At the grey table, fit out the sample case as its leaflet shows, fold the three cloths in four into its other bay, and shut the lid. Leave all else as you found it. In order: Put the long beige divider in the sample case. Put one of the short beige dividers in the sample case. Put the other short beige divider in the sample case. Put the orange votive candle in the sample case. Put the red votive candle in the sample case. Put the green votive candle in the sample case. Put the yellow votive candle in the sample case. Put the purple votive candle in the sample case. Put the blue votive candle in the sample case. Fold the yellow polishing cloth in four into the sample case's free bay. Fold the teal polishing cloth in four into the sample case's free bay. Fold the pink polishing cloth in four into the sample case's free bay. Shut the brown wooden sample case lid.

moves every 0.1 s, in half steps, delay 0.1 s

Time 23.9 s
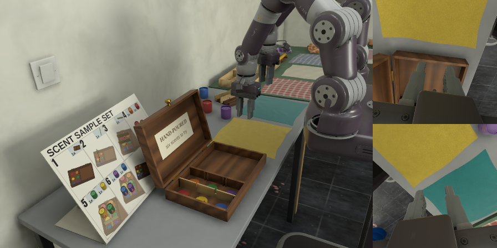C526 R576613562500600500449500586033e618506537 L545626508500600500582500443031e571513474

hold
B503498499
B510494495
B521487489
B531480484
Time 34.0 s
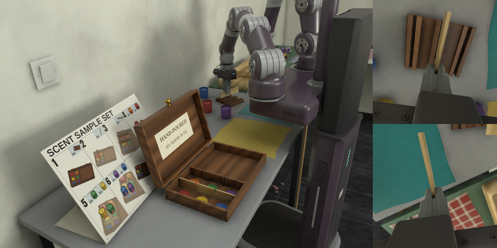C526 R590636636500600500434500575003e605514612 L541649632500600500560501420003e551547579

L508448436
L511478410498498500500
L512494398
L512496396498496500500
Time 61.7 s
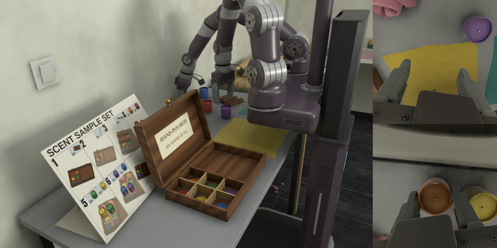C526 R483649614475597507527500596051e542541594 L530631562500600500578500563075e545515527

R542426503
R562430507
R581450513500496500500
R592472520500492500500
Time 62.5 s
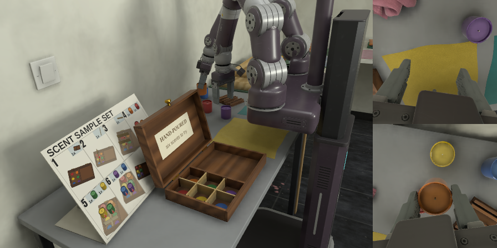C526 R512634620474596505519500598051e561522596 L530631562500600500578500563075e545515527

R601500526500488498500
R601500526500488498500 L500498502
R599500523500490498500 L495502515
R597500523500490498500 L488506534
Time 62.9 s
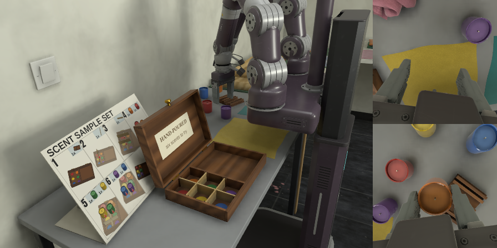C526 R532634626474596503511500599051e574519599 L530631562500600500578500563075e545515527

R590500521500490498500 L479508559
R577500521502490498500 L473510578
R564500516502492498500 L468512591
R553500511500494498500 L465514597
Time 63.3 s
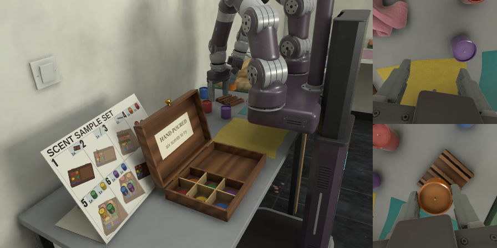C526 R551634631474596501504500600051e587519600 L524634578500600499577500563075e541522538

R541498509 L464516599
R532498505500498500500 L465516597
R518498502500498500500 L468514589
L473516576
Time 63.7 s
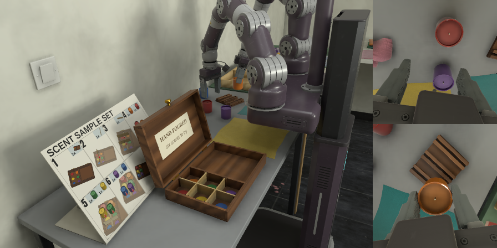C526 R557634633474596500502500600051e590519601 L517637599500600498577501563075e536535550

L483530552
L490542527
L498540510
L500530500
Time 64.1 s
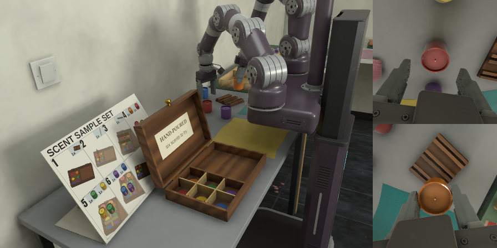C526 R557634633474597500501500600051e590519601 L514645606500600499577501563075e534545556

L500514498
L500504498
hold
hold
hold
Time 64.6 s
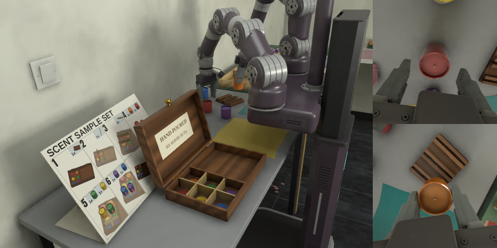C526 R557634633474597500501500600051e590519601 L514647606500600499577500563075e534546556

hold
hold
L501496496
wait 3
L500510498500500500497
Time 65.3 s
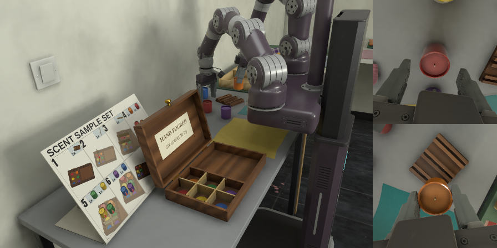C526 R557634633474597500501500600051e590519601 L514647606500600499577500563075e534546556

L500520498
L498526498500500500497
L498526498502500500496
L498522498
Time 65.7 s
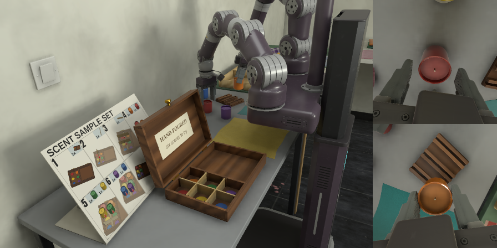C526 R557634633474597500501500600051e590519601 L514652606500600499577500563068e533549557

L500516498
L500508498
hold
hold
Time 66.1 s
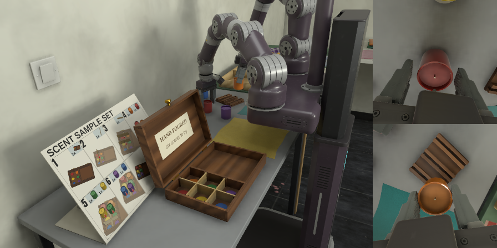C526 R557634633474597500501500600051e590519601 L514655606500600500577500563068e533551558

L500498498500500500476
hold
hold
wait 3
L500484498500500500490
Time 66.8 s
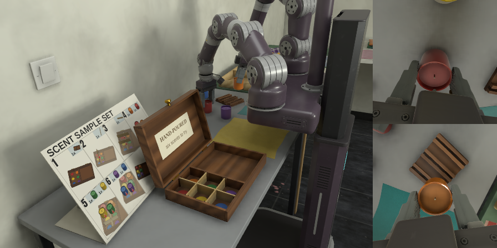C526 R557634633474597500501500600051e590519601 L514655606500600500577500563051e533551558

L501466496
L504444491
L509430479
L515424458
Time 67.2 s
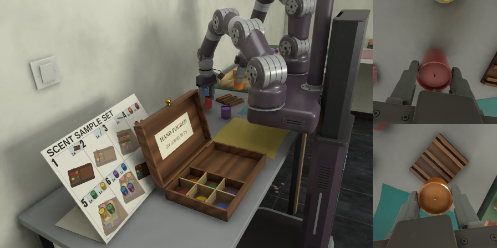C526 R557634633474597500501500600051e590519601 L514645605500600500577500563051e535543555

L524428438500498500500
L532450419498492500500
L538474408498488500500
L542492403498488498500
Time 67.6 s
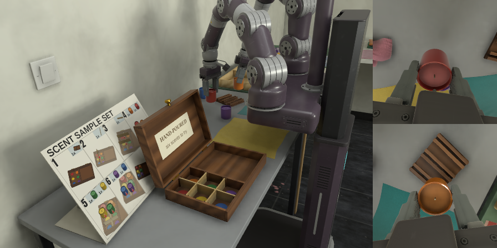C526 R557634633474597500501500600051e590519601 L519635592499600500575500566051e538531547

L541498405498488498500
L538498410498488500500
L536498420498488500500
L529498433498490500500
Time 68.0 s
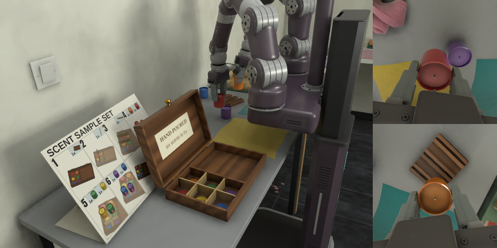C526 R557634633474597500501500600051e590519601 L528634574500600500569500572051e542521536

L524498446498492500500
L518500457498494500500
L513500470500496500500
L508498483
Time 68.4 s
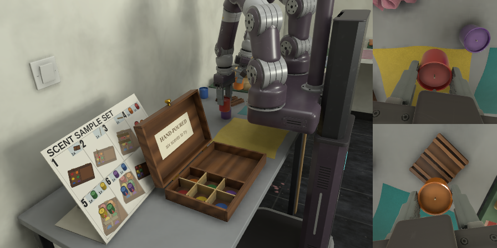C526 R557634633474597500501500600051e590519601 L532635564500600499565500576051e545517531

L504498493
hold
hold
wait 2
B496505501
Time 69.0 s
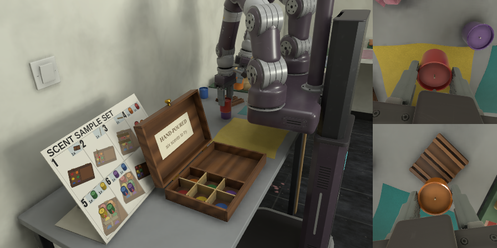C526 R557634633474597500501500600051e590519601 L533635563500600500565500576051e545517530

B490513504
B483522507
B477531509
B471539511
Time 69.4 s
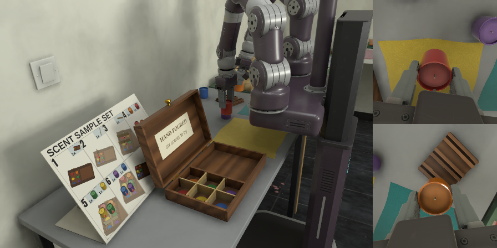C526 R557635622474597500500500600051e590519590 L533635552500600499564500577051e546517518

B466545514
B462549515
B459552516
B458554516
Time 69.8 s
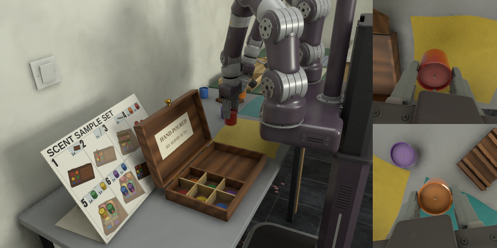C526 R556634595474597499495500600051e591519565 L535635523500600499560500580051e550517491

B458554517
B459552516
B462549515
B466544513
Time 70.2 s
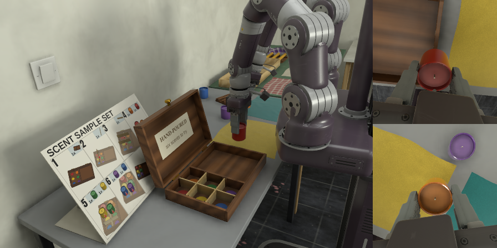C526 R556634565474597498491500600051e592519537 L539634493500600500557500582051e555517461

B472537511
B477529509
B484521507
B491512504
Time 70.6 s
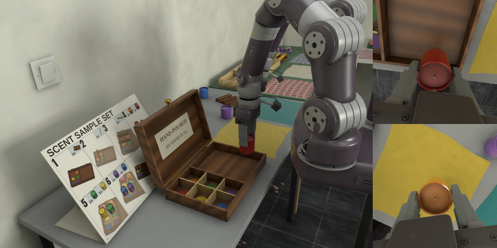C526 R557634548474597497488500599051e594519523 L542634476500600500554500584051e558517447

hold
hold
hold
hold
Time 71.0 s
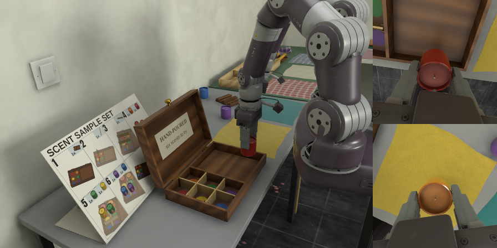C526 R557634547474597497488500599051e594519519 L543635474500600500554500584051e559517443

hold
hold
hold
L500498498
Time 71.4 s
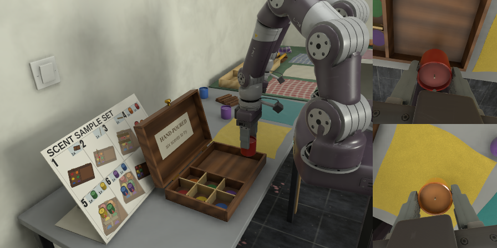C526 R557634547474597497488500599051e594519520 L543635474500600500554500584051e559517443

hold
hold
L486498489
L469498481
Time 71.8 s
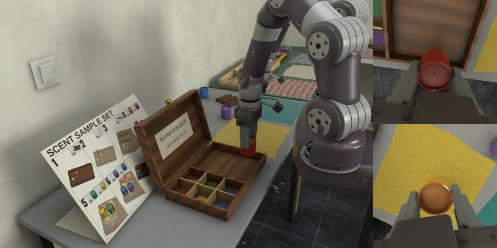C526 R557634547474597497488500599051e594519520 L542635474500600500554500584051e559517443

L451500473
L436500466
L423500459500498502500
L418500454
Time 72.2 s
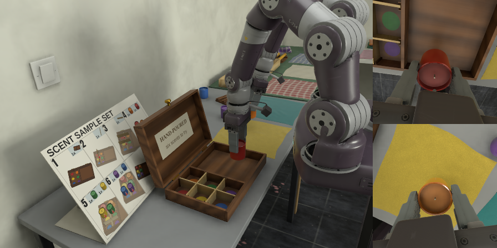C526 R557634547474597497488500599051e594519519 L529635467501600500554500584051e551518439

L414500453500498502500
L412500452
L412500452
L414500453500498502500
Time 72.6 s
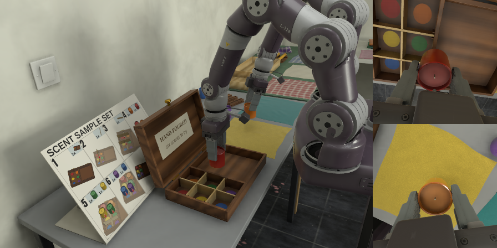C526 R557634547474597497488500599051e594519519 L513635458501600500553499585051e544519435

L416500453
L420500454498498502500
L427500460
L438504466
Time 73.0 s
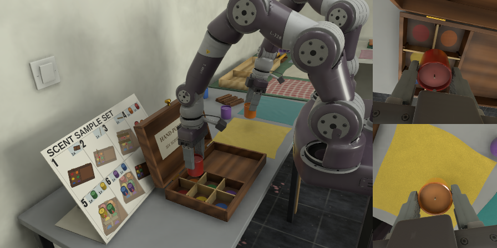C526 R557634547474597497488500599051e594519519 L494636448501600500552500586051e532523429

L456516478
L472528490
L486530497
L496524501
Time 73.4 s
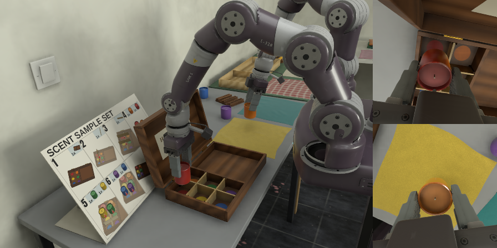C526 R557634546474597497488500599051e594519519 L487640445501600499552500586051e527527428

L500512500
hold
L502498498
hold
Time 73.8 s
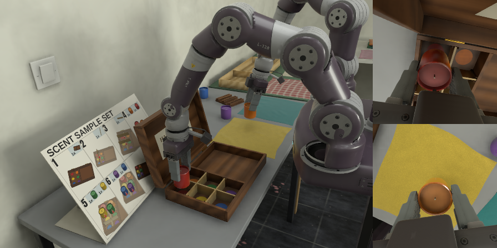C526 R557634546474597497488500599051e594519519 L487643446500600499552500586051e526530429

hold
hold
hold
L502498500
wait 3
L503506497
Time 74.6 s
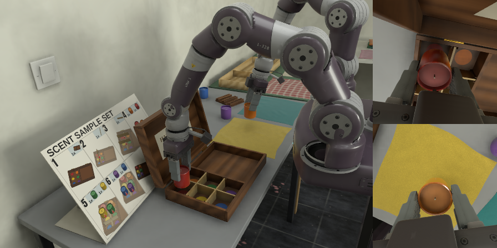C526 R557634547474597497488500599051e594519519 L487643446500600499552500586051e525530429

L503516495
L503524497
L500526498
L500526498
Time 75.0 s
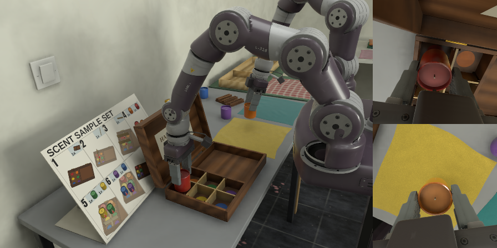C526 R557634547474597497488500599051e594519519 L487648446501600499552500586051e523533430

L502524498
L502518498
L502516498
L500512498
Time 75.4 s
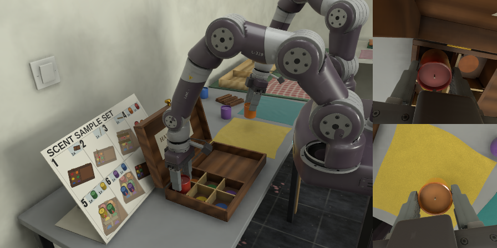C526 R557634547474597497488500599051e594519519 L487652445500600499552500586051e522536431

L500508498
hold
hold
L500504500500498500515
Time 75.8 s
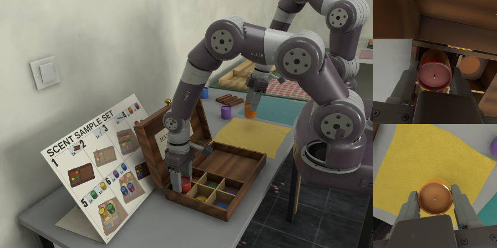C526 R557634547474597497488500599051e594519520 L487653445500600500552500586051e521537431

L500502500
L500498498
R501496496 L502490498
R494496482 L502480498
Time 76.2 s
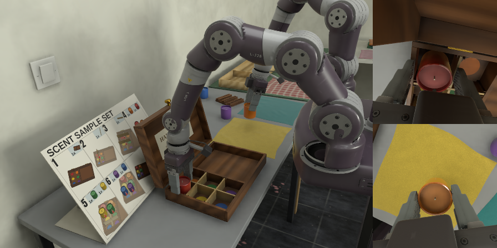C526 R557634547474597497488500599051e594519519 L487653445501600499551500586066e521537431

R481498465500498500500 L503468497
R465498445 L507456487
R454496429500496502500 L516446475
R446496417500496502500 L525448452500498500500
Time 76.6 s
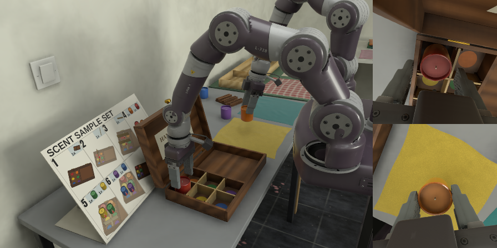C526 R552635538475597497487500599051e592518516 L488646444500600500551500586066e524533430

R443496412500496502500 L530454429500494500503
R442496408498496502500 L521466414500484500500
R440496407498496502500 L506478405500474500500
R440496407498496502500 L496484403498468498500
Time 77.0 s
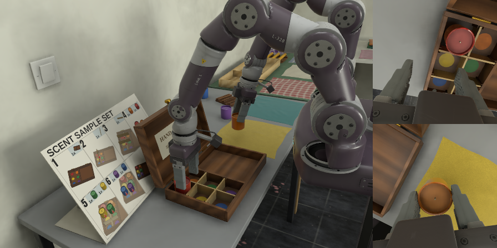C526 R538634518475597497484499599051e583517507 L492637427499600500542500591069e531522418

R440496409498496502500 L494486407498468498500
R440496409498496502500 L494488415498470500500
R440496409498496502500 L496490425498474502503
R440496409498494502500 L497490438498478500500
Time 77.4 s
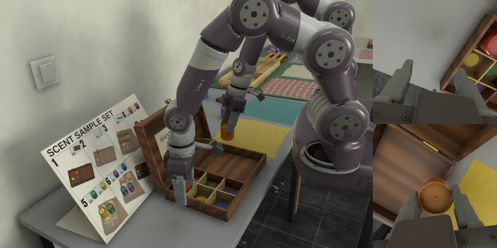C526 R525635499475597496482500598051e572517498 L491635409500600500521500598070e531520408

R440494409 L499492449498482500500
R440494409500496502500 L498494461498486500500
R440494409500496502500 L500494471500490500500
R440494409500496502500 L501496484
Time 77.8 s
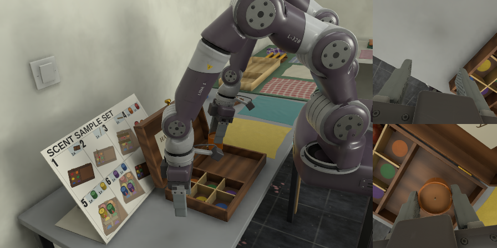C526 R513635481475597495478500598051e563518487 L490634401500600500511500599072e531520403

R441496412498496502500
R448498419498496502500
R451504432
R458516456500498502500
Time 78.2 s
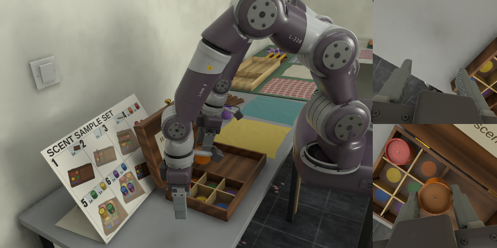C526 R503635465475597494476500597051e559522480 L490634400500600500510500599072e531520403

R466530476
R477530491
R484524499
R493512503
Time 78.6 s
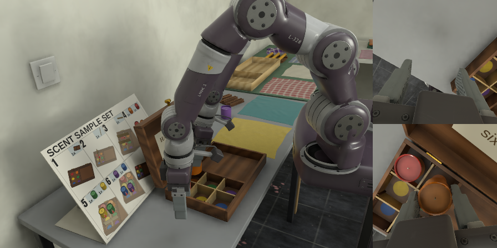C526 R496641460475596494476500597051e554529476 L490634400500600500510500599072e531520403

R500502502500500500500
hold
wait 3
R503496503 L503498503
R503496505 L503496505
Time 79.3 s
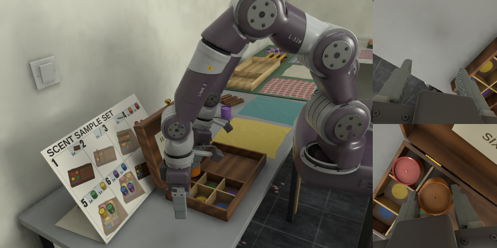C526 R495642461475597494476500597051e552531476 L490634400500600500510500599072e531520403

hold
hold
hold
R502506500
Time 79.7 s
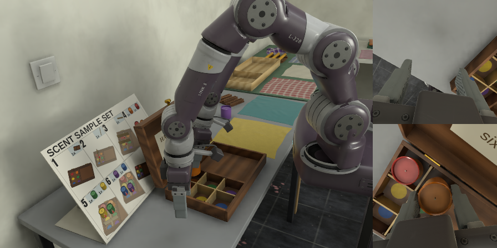C526 R495642461475597494476500597051e552531476 L490634400500600500510500599072e532520403

R502514502
R502522502
R502526500
R502526500
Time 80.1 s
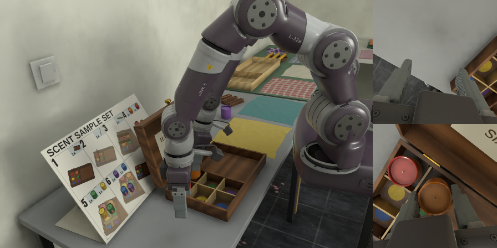C526 R495647461475597494476500597051e550534475 L490634400500600500510500599072e531520403

R502524500
R502518500
R502516500
R504512501
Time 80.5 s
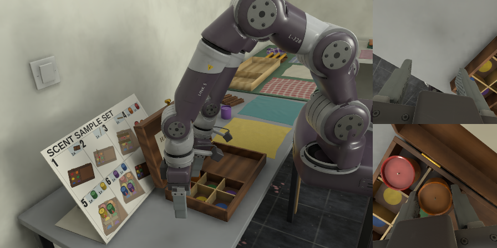C526 R495651461475597494476500597051e548538475 L490634400500600500510500599072e532520403

R504506501
hold
R502498502
hold
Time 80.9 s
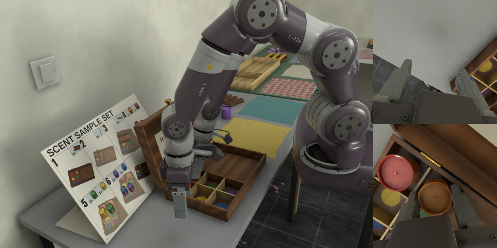C526 R495653461475597494476500597051e548539475 L490634400500600500510500599072e532520403

hold
R502500500500500500510
R502500500500500500509
hold
hold
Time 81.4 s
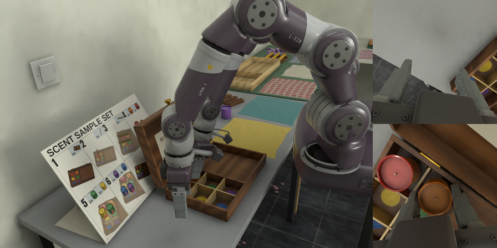C526 R495653461475597494476500597051e548539475 L490633400500600500510500599072e531520403

hold
hold
R502496500 L502498500
R504484501
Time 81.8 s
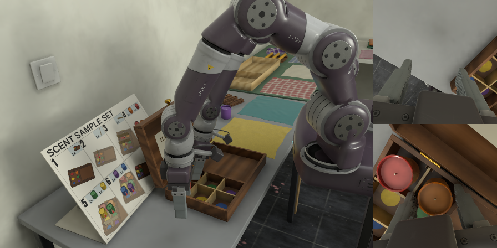C526 R495653461475597494476500597060e548539475 L490634400500600500510500599072e531520403

R508468502
R519452508
R533444515
R555446528
